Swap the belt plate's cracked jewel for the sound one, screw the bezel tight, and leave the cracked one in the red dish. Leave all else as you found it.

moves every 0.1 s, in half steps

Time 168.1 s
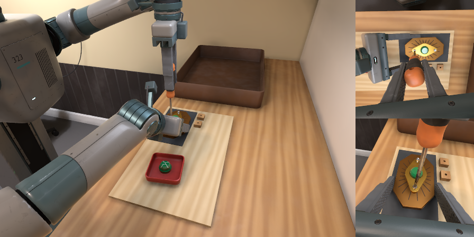C536 R495608391523563574595500470088e427569274 L495569387500600500520500598033e475519468

hold
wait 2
L498496502
L498488502500494500500
L498488504500456500500
L497488506498410500500e494478503
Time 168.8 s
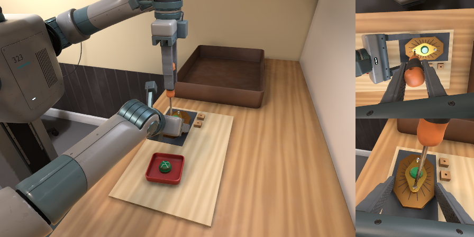C536 R495608391523563574595500470088e427569274 L495568387500600501516500599033e475519468

L497494506500376498500e489472507
L497496508500362498500
L497496506500358500500
L497496506498356500500
L495496506498356500500e488470503
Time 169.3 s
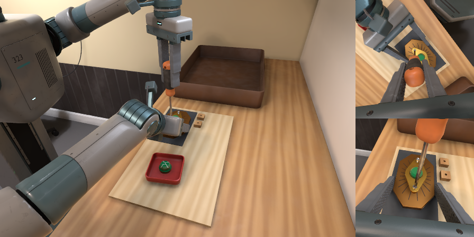C536 R495608391523563574596500470088e427569274 L495568388500600500429500570033e473513469

L493498505500356500500
L494498503500354500500
L494498501500354500500
L494498501500354500500e482462494
L494498501500356498500
